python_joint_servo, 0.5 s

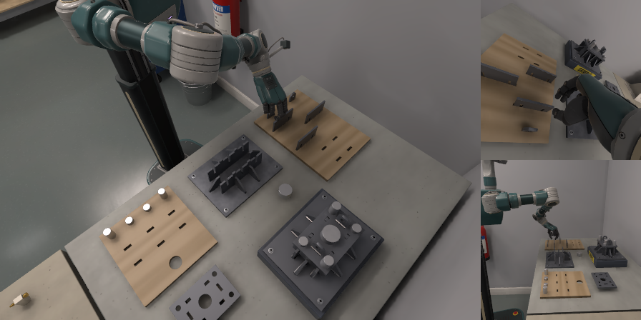R joints 96 3 -119 105 -123 89 -40, 485 69 951, 9 0 -100, 86 -50 7, 20, tips 15 29 124, 24 64 125, 6 64 125, -10 40 66, -22 39 59. Torso joints 767. Base. Camera 730 -512 1641, -30 44 -84, 85 53 -2
arm.servo_j([1.684, 0.059, -2.082, 1.839, -2.145, 1.554, -0.691])
arm.gripper.move(0.020)
arm.move_thumb(0.015, 0.029, 0.124)
arm.move_index(0.024, 0.064, 0.125)
arm.move_middle(0.006, 0.064, 0.125)
arm.move_ring(-0.010, 0.040, 0.066)
arm.move_little(-0.022, 0.039, 0.059)
torso.move(0.767)
base.move(0.000, 0.000, 0.000)

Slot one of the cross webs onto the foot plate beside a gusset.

arm.servo_j([1.592, 0.033, -2.083, 1.746, -2.311, 1.430, -0.932])
arm.move_middle(0.006, 0.065, 0.125)
arm.move_little(-0.021, 0.039, 0.060)
torso.move(0.779)
